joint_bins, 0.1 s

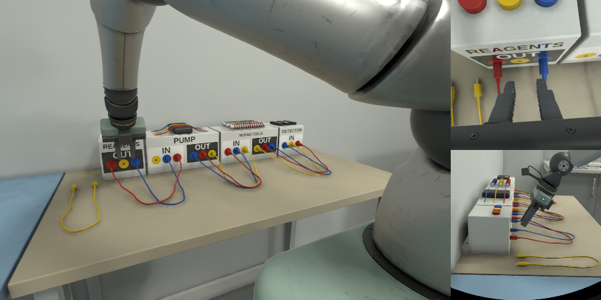R joints -54 60 -46 78 44 32 2, 703 288 874, 50 -1 -87, -1 -100 0, 26. Torso joints 498. Camera -57 322 1072, 87 -42 -25, -44 -90 1

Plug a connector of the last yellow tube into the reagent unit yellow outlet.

122 131 125 124 128 131 134 60 130
